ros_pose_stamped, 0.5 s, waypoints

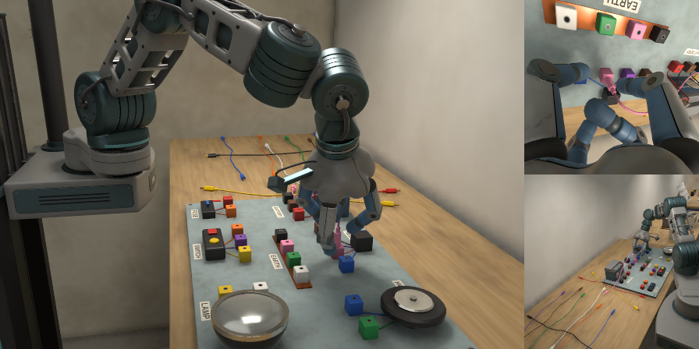R 489 -372 935, 19 38 -90, 49 76 42, 9, tips 0 -51 157, 22 0 158, 0 -23 109, -22 0 157. Base. Camera 250 -1026 1247, 16 93 -32, 99 -17 1
pose: {position: {x: 0.4894, y: -0.3721, z: 0.9355}, orientation: {x: 0.271, y: 0.938, z: 0.215, w: 0.040}}
gripper: {position: 0.0091}
thumb: {thumb_x: 0.0000, thumb_y: -0.0511, thumb_z: 0.1573}
index: {index_x: 0.0220, index_y: 0.0000, index_z: 0.1578}
middle: {middle_x: 0.0000, middle_y: -0.0230, middle_z: 0.1093}
ring: {ring_x: -0.0220, ring_y: 0.0000, ring_z: 0.1573}
base: {forward: 0.0000, left: 0.0000, turn_left: 0.000}

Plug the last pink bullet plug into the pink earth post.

pose: {position: {x: 0.4826, y: -0.3377, z: 1.0159}, orientation: {x: 0.489, y: 0.862, z: 0.134, w: -0.005}}
gripper: {position: 0.0093}
thumb: {thumb_x: 0.0000, thumb_y: -0.0513, thumb_z: 0.1574}
index: {index_x: 0.0223, index_y: 0.0000, index_z: 0.1579}
middle: {middle_x: 0.0000, middle_y: -0.0232, middle_z: 0.1098}
ring: {ring_x: -0.0226, ring_y: 0.0000, ring_z: 0.1572}
